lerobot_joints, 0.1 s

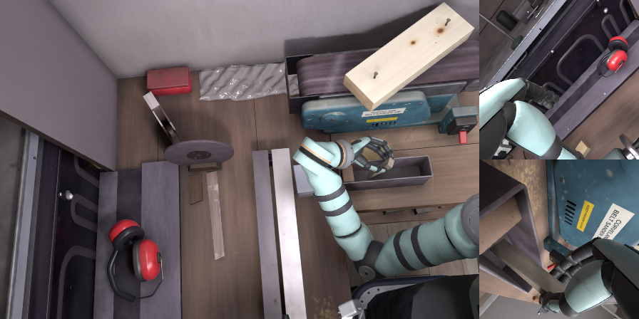R joints 45 -6 60 114 -45 -160 49, 199 -422 122, -77 47 -42, -44 -88 -18, 18, tips 13 24 104, 18 54 106, 3 55 105. L joints 140 39 -89 86 130 -99 107, 473 -39 409, 0 0 -100, -100 0 0, 81, tips 13 10 103, 18 -89 104, 3 -89 105. Torso joints 246. Camera 460 -99 1159, 7 -33 -94, -99 6 -10
{"right_j1.pos": 45.3, "right_j2.pos": -5.8, "right_j3.pos": 59.9, "right_j4.pos": 114.4, "right_j5.pos": -44.8, "right_j6.pos": -159.8, "right_j7.pos": 48.9, "right_grip.pos": 23, "right_thumb_x.pos": 13.0, "right_thumb_y.pos": 23.7, "right_thumb_z.pos": 104.3, "right_index_x.pos": 17.7, "right_index_y.pos": 54.0, "right_index_z.pos": 105.5, "right_middle_x.pos": 3.1, "right_middle_y.pos": 55.1, "right_middle_z.pos": 104.9, "left_j1.pos": 140.1, "left_j2.pos": 38.8, "left_j3.pos": -88.5, "left_j4.pos": 85.8, "left_j5.pos": 129.8, "left_j6.pos": -99.2, "left_j7.pos": 106.8, "left_grip.pos": 100, "left_thumb_x.pos": 12.7, "left_thumb_y.pos": 10.3, "left_thumb_z.pos": 103.3, "left_index_x.pos": 17.8, "left_index_y.pos": -89.0, "left_index_z.pos": 104.3, "left_middle_x.pos": 3.4, "left_middle_y.pos": -89.5, "left_middle_z.pos": 105.3, "t1.pos": 245.7}

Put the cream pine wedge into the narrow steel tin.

{"right_j1.pos": 44.7, "right_j2.pos": -7.3, "right_j3.pos": 61.4, "right_j4.pos": 113.5, "right_j5.pos": -43.9, "right_j6.pos": -158.4, "right_j7.pos": 51.1, "right_grip.pos": 5, "right_thumb_x.pos": 13.0, "right_thumb_y.pos": 25.7, "right_thumb_z.pos": 104.3, "right_index_x.pos": 17.8, "right_index_y.pos": 52.0, "right_index_z.pos": 105.5, "right_middle_x.pos": 3.1, "right_middle_y.pos": 54.1, "right_middle_z.pos": 104.9, "left_j1.pos": 140.1, "left_j2.pos": 38.8, "left_j3.pos": -88.5, "left_j4.pos": 85.8, "left_j5.pos": 129.8, "left_j6.pos": -99.2, "left_j7.pos": 106.8, "left_grip.pos": 100, "left_thumb_x.pos": 12.7, "left_thumb_y.pos": 10.3, "left_thumb_z.pos": 103.3, "left_index_x.pos": 17.8, "left_index_y.pos": -89.0, "left_index_z.pos": 104.3, "left_middle_x.pos": 3.4, "left_middle_y.pos": -89.5, "left_middle_z.pos": 105.3, "t1.pos": 245.6}
